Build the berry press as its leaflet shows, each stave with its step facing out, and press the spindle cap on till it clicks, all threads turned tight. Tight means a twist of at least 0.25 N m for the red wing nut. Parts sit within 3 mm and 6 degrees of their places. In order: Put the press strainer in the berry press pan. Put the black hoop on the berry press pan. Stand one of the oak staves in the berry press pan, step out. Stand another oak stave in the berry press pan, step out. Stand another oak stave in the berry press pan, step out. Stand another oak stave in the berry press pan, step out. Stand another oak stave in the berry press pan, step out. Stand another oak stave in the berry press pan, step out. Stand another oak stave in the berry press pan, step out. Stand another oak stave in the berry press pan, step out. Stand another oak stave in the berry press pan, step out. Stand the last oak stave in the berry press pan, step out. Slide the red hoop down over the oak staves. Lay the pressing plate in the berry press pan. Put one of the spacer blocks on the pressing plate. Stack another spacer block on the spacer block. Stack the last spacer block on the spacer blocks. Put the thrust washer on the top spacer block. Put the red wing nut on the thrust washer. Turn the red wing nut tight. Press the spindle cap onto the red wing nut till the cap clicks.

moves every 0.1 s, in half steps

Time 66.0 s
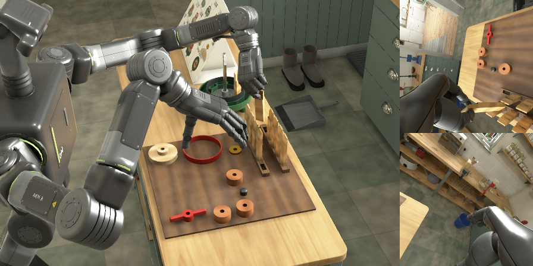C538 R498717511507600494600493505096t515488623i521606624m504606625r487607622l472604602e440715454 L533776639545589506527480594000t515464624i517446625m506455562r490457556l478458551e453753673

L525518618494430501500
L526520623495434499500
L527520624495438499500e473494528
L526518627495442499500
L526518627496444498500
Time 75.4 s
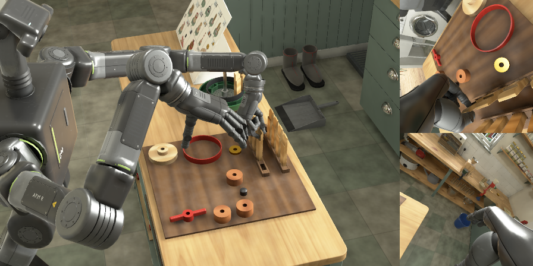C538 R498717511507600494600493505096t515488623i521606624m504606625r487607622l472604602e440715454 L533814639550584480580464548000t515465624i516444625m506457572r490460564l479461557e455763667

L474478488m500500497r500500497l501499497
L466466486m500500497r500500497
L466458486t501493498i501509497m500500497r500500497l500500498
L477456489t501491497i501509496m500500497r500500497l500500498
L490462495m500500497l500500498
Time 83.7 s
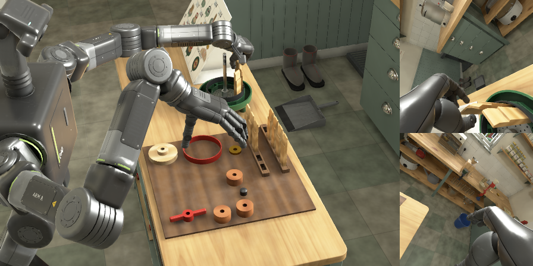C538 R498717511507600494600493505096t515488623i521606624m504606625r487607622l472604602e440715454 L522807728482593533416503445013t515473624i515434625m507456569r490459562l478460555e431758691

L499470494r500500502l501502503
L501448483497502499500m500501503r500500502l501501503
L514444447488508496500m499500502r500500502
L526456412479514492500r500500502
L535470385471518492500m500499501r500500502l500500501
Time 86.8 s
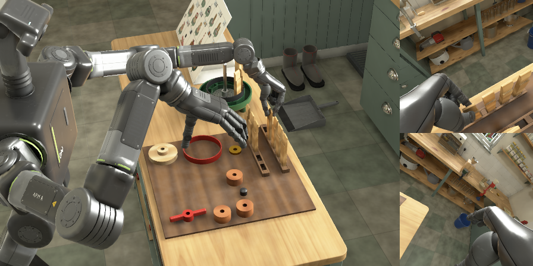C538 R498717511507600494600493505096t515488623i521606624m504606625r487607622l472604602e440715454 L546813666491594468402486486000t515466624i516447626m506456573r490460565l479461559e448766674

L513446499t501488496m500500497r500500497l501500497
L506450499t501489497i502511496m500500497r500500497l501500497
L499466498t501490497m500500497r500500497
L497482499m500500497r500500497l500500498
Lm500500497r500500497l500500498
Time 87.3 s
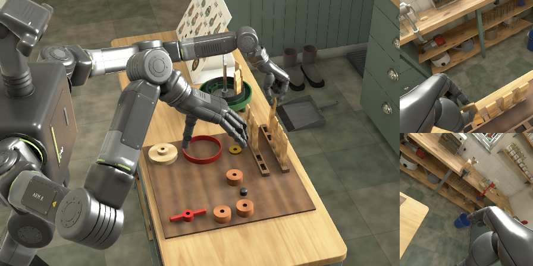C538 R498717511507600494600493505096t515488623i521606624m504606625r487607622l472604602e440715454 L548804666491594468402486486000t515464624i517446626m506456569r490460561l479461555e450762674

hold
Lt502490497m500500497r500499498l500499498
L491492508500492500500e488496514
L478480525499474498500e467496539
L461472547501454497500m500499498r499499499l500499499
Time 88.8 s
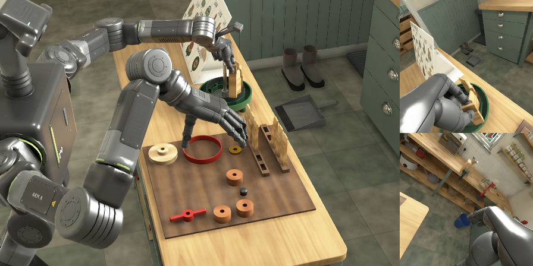C538 R497717511507600494600493505096t515488623i521606624m504606625r487607622l472604602e440715454 L514794704530595491491494401000t515464624i517446626m506455563r490458556l478458551e420756697

L477510540504430502500
L485524525504446502500
L494536506501472502500
L497532495
L497516495
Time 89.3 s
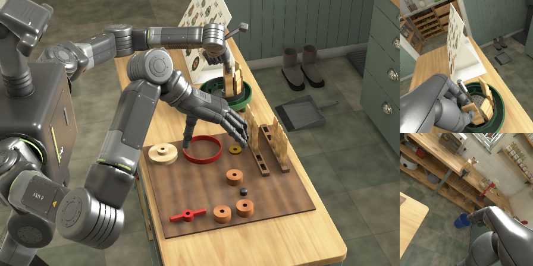C538 R498717511507600494600493505096t515488623i521606624m504606625r487607622l472604602e440715454 L512800710530595504528496404000t515464624i517446626m506455563r490458556l478458551e425760693

hold
hold
hold
hold
L500498493502496499500
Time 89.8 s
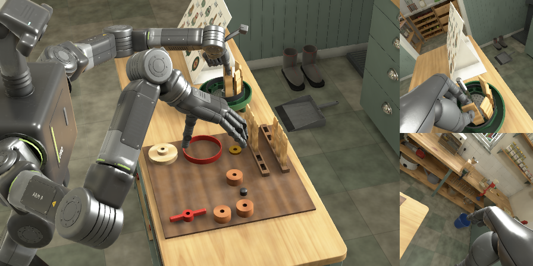C538 R498717511507600494600493505096t515488623i521606624m504606625r487607622l472604602e440715454 L512801710530595504527496404000t515464624i517446626m506455563r490458556l478458551e426760693

L502498487503490501500
L502502487
L500504493
L496508498
L496508500
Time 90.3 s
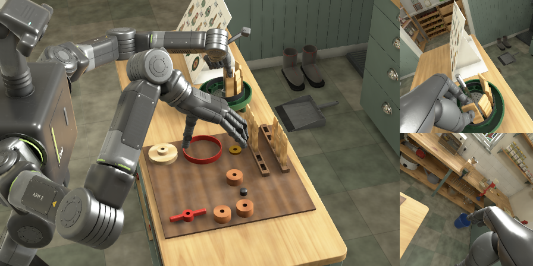C538 R498717511507600494600493505096t515488623i521606624m504606625r487607622l472604602e440715454 L512803708530595507532497405000t515464624i517446626m506455563r490458556l478458551e428762692

L497508499
L497510499
L498510497
L499510498
L499508498t503490497r500499500
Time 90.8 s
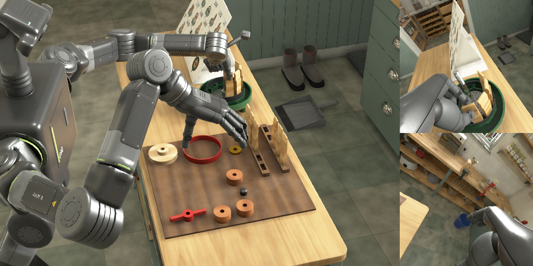C538 R498717511507600494600493505096t515488623i521606624m504606625r487607622l472604602e440715454 L512806708530595507532497405000t515464624i517446626m506455563r490458556l478458551e427763691

L497508499
L496504498
hold
hold
Lt502491497i501511496
Lt501496499i501505498
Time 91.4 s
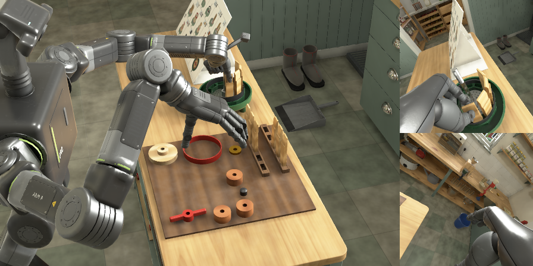C538 R498717511507600494600493505096t515488623i521606624m504606625r487607622l472604602e440715454 L512807708530595507532497405000t515465624i516446626m506455563r490457556l478458551e427763691

Lt500501500i501500500
Li500499500
Lt500501500i499498500
Lt500502500i499498500
Lt501504500i500496500
Lt500508500i499489500m500502503r500502503l500502504
Lt500506501m500503505r500501503l500501503
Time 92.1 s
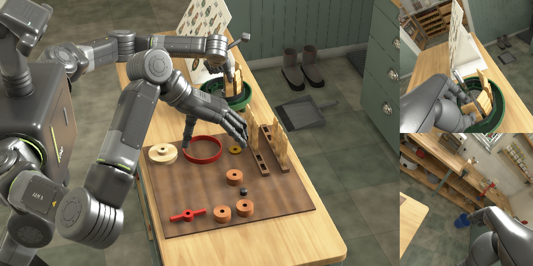C538 R498717511507600494600493505096t515488623i521606624m504606625r487607622l472604602e440715454 L512807708530595507532497405008t515471624i516440626m506456564r490457557l478459551e427763691

Lt500502501m500500506r500502506l501502506
Lm500500504l501501503
Lt500499500l500500503
Lm500500502r500500502l500500502
L498480497500502500500m500500502r500500502
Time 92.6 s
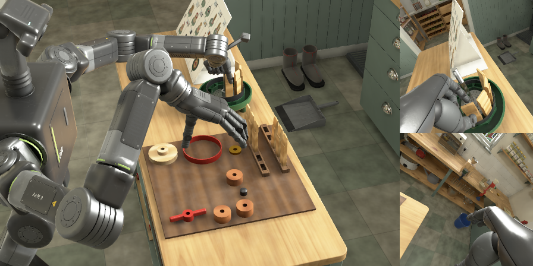C538 R498717511507600494600493505096t515488623i521606624m504606625r487607622l472604602e440715454 L512807708530595507531497405013t515473625i515433626m506457570r490459563l478460558e427763691

L498456497500508500500m500500502r500500502l500500502
L502452492497528502500m500500502r500500502
L505466485494554506500m500500502l501500501
L505482478495570510500m500500502
L507486477496576509500m500499502
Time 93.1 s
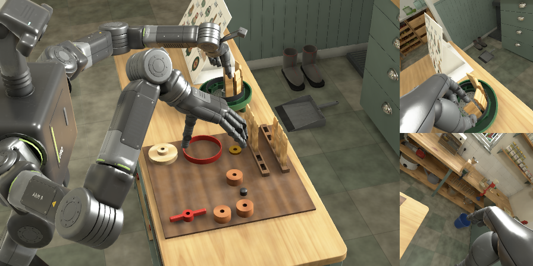C538 R497717511507600494600493505096t515488623i521606624m504606625r487607622l472604602e440715454 L513800705524597493494494400013t515473625i515433626m506457573r490459566l479460559e422759695

L509488476496578509500e468472520
L509490476497578511500e474474516
L510490475497576511500
L510492475499576510500
L510494475502576511500
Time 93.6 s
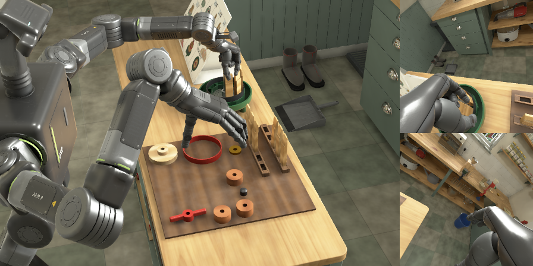C538 R498717511507600494600493505096t515488623i521606624m504606625r487607622l472604602e440715454 L515798699505598481434489426013t515473625i515433626m506457574r490459566l479460559e417754698

L510496475504578510500
L511496472505576509500
L511498472507578507500
L511500472508576509500
L511502472510576508500
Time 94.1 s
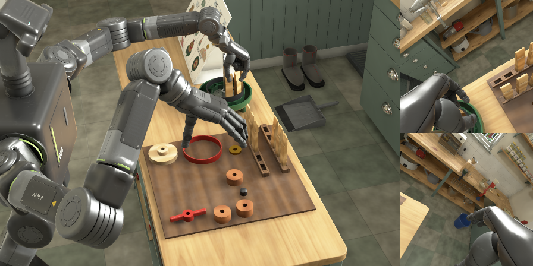C538 R498717511507600494600493505096t515488623i521606624m504606625r487607622l472604602e440715454 L518799693486598489403484481013t515473625i515433626m506457574r490459566l479460559e422755696

L510502470510578505500
L508502471510576505500
L508502471512578504500
L508504471513576502500
L507506473512576500500
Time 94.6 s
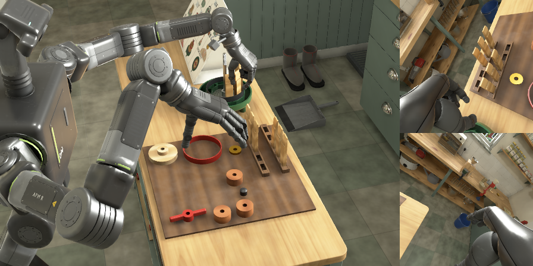C538 R498717511507600494600493505096t515488623i521606624m504606625r487607622l472604602e440715454 L521800687482598510413479544013t515473625i515433626m506457574r490459566l479460559e432758690

L505504474512576500500e535498476
L503504475512576497500e534496479
L503502475511578495500e531496479
L503504475510576494500e530498480
L503502477510576494500
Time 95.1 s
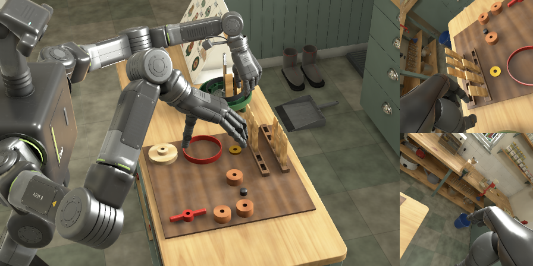C538 R498717511507600494600493505096t515488623i521606624m504606625r487607622l472604602e440715454 L523802682496596526452475584013t515473625i515433626m506457574r490459566l479460559e440757685

L502502480509576492500
L500502481508576490500
L500500484506576491500
L498500482505576490500
L500500484504576488500
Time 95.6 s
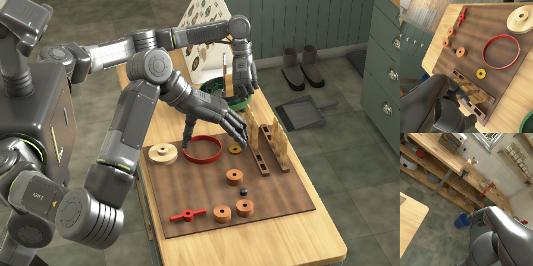C538 R498717511507600494600493505096t515488623i521606624m504606625r487607622l472604602e440715454 L524803677525594525517470594013t515473625i515433626m506457574r490459566l479460559e445757681

L499500487503576489500
L500498488501576490500
L500498488500576488500
L500500488499576487500
L501502490497576488500
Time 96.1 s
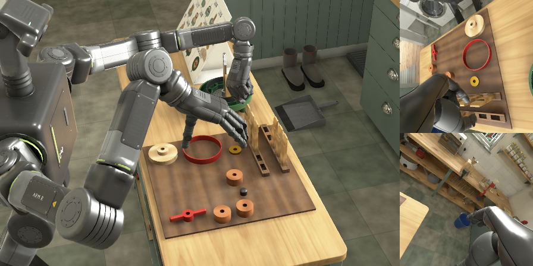C538 R498717511507600494600493505096t515488623i521606624m504606625r487607622l472604602e440715454 L525803673544590502569465564013t515473625i515433626m506457574r490459566l479460559e448756678

L500510493498564492500
L500520493497546495500
L500518496498526497500
hold
hold
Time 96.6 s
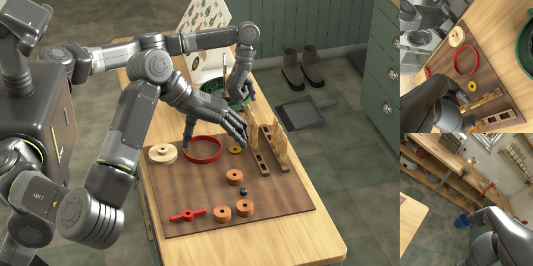C538 R498717511507600494600493505096t515488623i521606624m504606625r487607622l472604602e440715454 L526807672546588487583464542013t515473625i515433626m506457574r490459566l479460559e451756674

L497498499
hold
L497502499t500495500i500505500
L497516499t500494500i500506500
L497530499500498500500t500494500i500506500
L497538499502496499500t500494500i501507500
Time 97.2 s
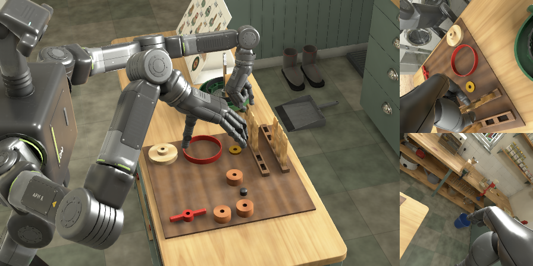C538 R498717511507600494600493505096t515488623i521606624m504606625r487607622l472604602e440715454 L526811672546588487583464543004t515467625i515439626m506457574r490459566l479460559e451758674

L499532498502496499500t500495500i501507500
L497518499t500495500i501507500
Lt500496498i500504498e503494501
Lt501491497i501508497m500500498r500500499l500500499
Lt501487495i502512495m500500497r500500497l500500497
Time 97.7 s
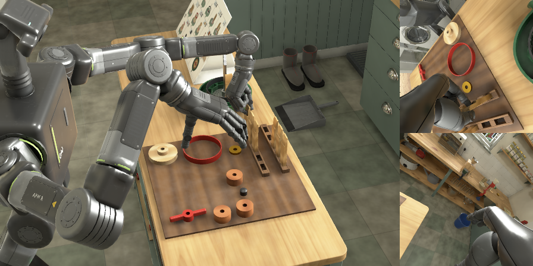C538 R498717511507600494600493505096t515488623i521606624m504606625r487607622l472604602e440715454 L526815672546588488582463544000t515464624i516442626m506456573r490459565l479460559e451759674

Lt501488496i502513495m500500497
L495494496m500500497r500500497l501500497
L483484492m500500497r500500497
L471474487m500500497l500500498
L465462484m500500497r500500497l500500498
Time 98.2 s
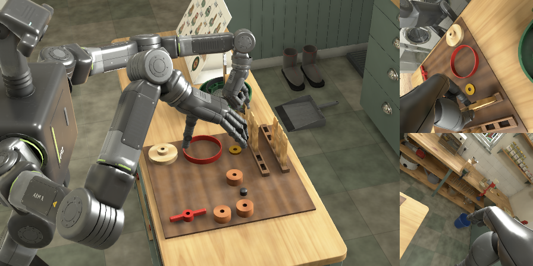C538 R498717511507600494600493505096t515488623i521606624m504606625r487607622l472604602e440715454 L523812670546588488582463544000t515463624i516444625m507456568r490460561l479460555e448759677

L467458485
L479458489m500500497r500499497l500499498
L491466496
L499478498m500500497l500499498
L499490498t502490497r499499498
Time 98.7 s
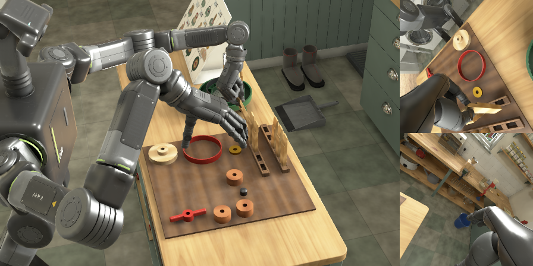C538 R498717511507600494600493505096t515488623i521606624m504606625r487607622l472604602e440715454 L519804669546588488582463544000t515462624i516444625m507456564r491459557l479459552e444758682

hold
Lm500499498r499499499l500499499
hold
hold
L494480494500482500500
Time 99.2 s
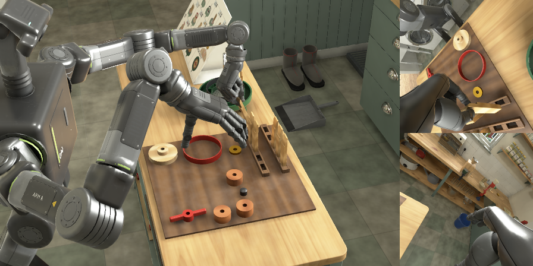C538 R497717511507600494600493505096t515488623i521606624m504606625r487607622l472604602e440715454 L519804669546588489582463545000t515463624i516444625m507455562r490458556l478458551e444758682

L491464489500462500500
L485454483500442500500
L483456480500432500500
L486456478500426500500
L490454476500424500500
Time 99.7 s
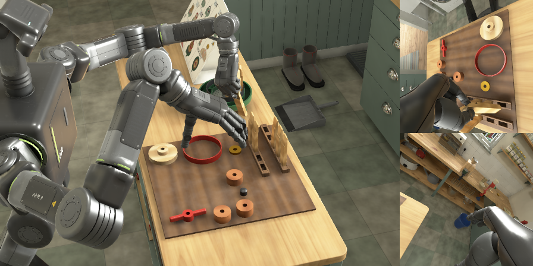C538 R497717511507600494600493505096t515488623i521606624m504606625r487607622l472604602e440715454 L516794666545588514547463580000t515462624i516444625m507455562r490458556l478458551e437757688

L492454475500422500500e480486517
L494454475500422500500e487484513
L500456477499422498500
L504456479499422498500
L507458484497424499500
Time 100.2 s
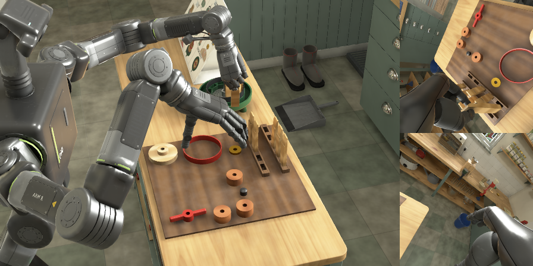C538 R498717511507600494600493505096t515488623i521606624m504606625r487607622l472604602e440715454 L516783661527588540486463592000t515462624i516444625m507455562r490458556l478458551e434754690

L509460485498428501500
L508466483500438500500
L505474478500454500500
L501484486500476500500
L499492494500492500500
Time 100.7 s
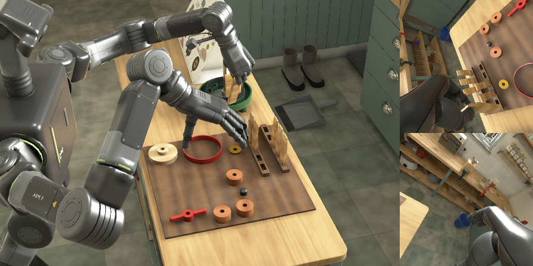C538 R498717511507600494600493505096t515488623i521606624m504606625r487607622l472604602e440715454 L517777658509588546451463579000t515462624i516444625m507455562r490458556l478458551e439752687

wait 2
L497498499
hold
L497498499
hold
L496498500
hold
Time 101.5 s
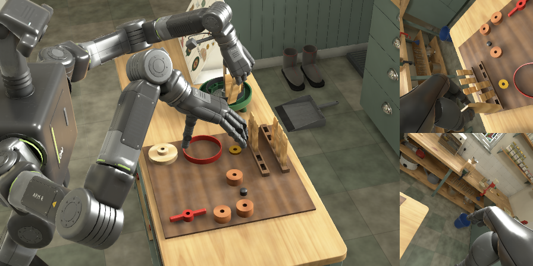C538 R498717511507600494600493505096t515488623i521606624m504606625r487607622l472604602e440715454 L517777658509588546451463579000t515462624i516444625m507455562r490458556l478458551e439752687

hold
hold
B499504500
B497514500
B493528500
